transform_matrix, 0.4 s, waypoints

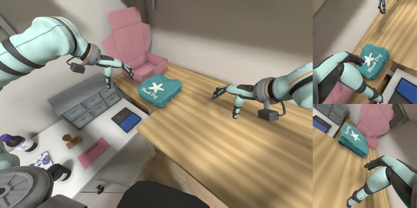R 468 -133 143, 5 5 -100, 77 63 7, 81, tips 12 -10 103, 18 85 105, 3 90 105. L 465 263 192, 0 0 -100, -75 66 0, 81, tips 13 10 103, 18 -88 104, 3 -89 105. Base. Camera 177 23 443, 62 21 -76, 26 -96 -5
right matrix: -0.634 0.772 0.053 0.468 0.774 0.632 0.047 -0.133 0.002 0.071 -0.997 0.143; gripper: 0.081; thumb: 0.012 -0.010 0.103; index: 0.018 0.085 0.105; middle: 0.003 0.090 0.105
left matrix: -0.660 -0.751 0.004 0.465 -0.751 0.660 -0.002 0.263 -0.001 -0.004 -1.000 0.192; gripper: 0.081; thumb: 0.013 0.010 0.103; index: 0.018 -0.088 0.104; middle: 0.003 -0.089 0.105
base: 0.000 0.000 0.000

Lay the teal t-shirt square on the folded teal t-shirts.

right matrix: -0.640 0.766 0.052 0.469 0.768 0.639 0.047 -0.136 0.003 0.070 -0.998 0.143; index: 0.018 0.089 0.104; middle: 0.003 0.089 0.105
left matrix: -0.661 -0.750 0.003 0.465 -0.750 0.661 -0.001 0.263 -0.001 -0.003 -1.000 0.192; thumb: 0.013 0.011 0.103; middle: 0.004 -0.090 0.105
